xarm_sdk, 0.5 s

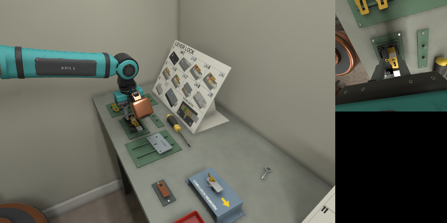R 702 -323 51, 0 0 -100, 88 -47 0, 33. Camera 189 -865 574, 68 47 -57, 56 -83 -2
arm.set_servo_cartesian([701.9, -323.3, 51.4, -179.9, -0.1, 62.2])
arm.set_gripper_position(254)

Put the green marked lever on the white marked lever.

arm.set_servo_cartesian([730.7, -205.0, 56.2, -180.1, -0.3, 62.2])
